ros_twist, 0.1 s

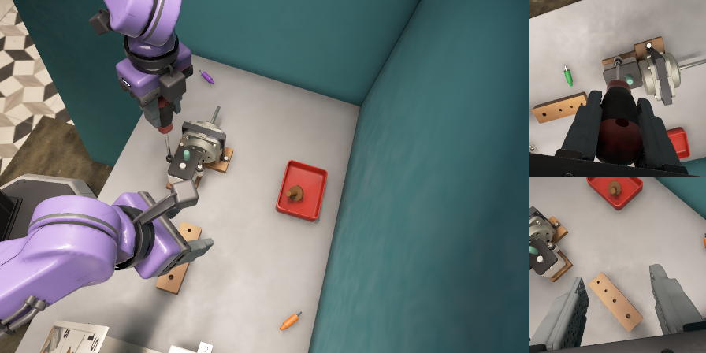R 591 -209 227, 42 41 -81, 70 -72 0, 60. L 523 -16 230, 1 0 -100, 64 77 1, 32. Camera 640 -404 788, 9 46 -88, 99 6 13

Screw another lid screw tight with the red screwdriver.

right_twist: {linear: {x: 0.000, y: 0.000, z: 0.000}, angular: {x: 0.00, y: 0.00, z: 0.00}}
right_gripper: {position: 0.060}
left_twist: {linear: {x: -0.003, y: -0.002, z: 0.000}, angular: {x: -0.01, y: 0.00, z: -2.11}}
left_gripper: {position: 0.001}
